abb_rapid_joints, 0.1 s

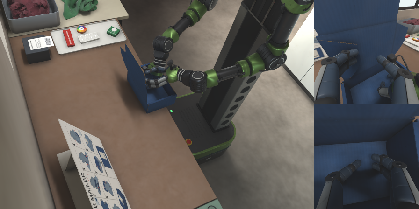R joints -26 -5 83 28 -48 89, 476 -32 23, 45 -12 -88, 3 -99 15, 23, tips 0 -21 145, 12 19 147, -12 19 146. L joints -6 -16 97 75 -59 5, 503 46 174, 88 -38 -29, -43 -89 -13, 45, tips 0 33 146, 12 -27 146, -12 -31 147. Torso joints 772. Base. Camera 967 818 1223, -34 -48 -81, -90 41 14
T_ROB_R: MoveAbsJ [-26.0,-4.9,83.1,28.0,-47.7,89.1], vmax, fine, tool0;
T_ROB_R: g_MoveTo 23.2;
T_ROB_R: Set_thumb [0.0,-21.2,145.1];
T_ROB_R: Set_index [11.5,19.3,146.9];
T_ROB_R: Set_middle [-11.5,18.9,146.5];
T_ROB_L: MoveAbsJ [-5.6,-16.4,96.5,74.9,-58.6,4.7], vmax, fine, tool0;
T_ROB_L: g_MoveTo 44.9;
T_ROB_L: Set_thumb [0.0,32.9,145.7];
T_ROB_L: Set_index [11.5,-27.3,146.2];
T_ROB_L: Set_middle [-11.5,-30.9,146.8];
Set_torso [771.6];
Set_base [0.0,0.0,0.0];

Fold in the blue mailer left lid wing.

T_ROB_R: MoveAbsJ [-26.3,-4.1,80.5,27.4,-47.1,89.3], vmax, fine, tool0;
T_ROB_R: g_MoveTo 46.8;
T_ROB_R: Set_thumb [0.0,-45.0,148.5];
T_ROB_R: Set_index [11.5,18.9,146.9];
T_ROB_R: Set_middle [-11.5,19.1,146.4];
T_ROB_L: MoveAbsJ [-6.6,-13.0,92.5,75.9,-56.8,2.8], vmax, fine, tool0;
T_ROB_L: g_MoveTo 44.5;
T_ROB_L: Set_thumb [0.0,33.1,145.7];
T_ROB_L: Set_index [11.5,-25.5,146.2];
T_ROB_L: Set_middle [-11.5,-31.9,146.8];
Set_torso [770.5];
Set_base [-0.2,0.1,0.0];
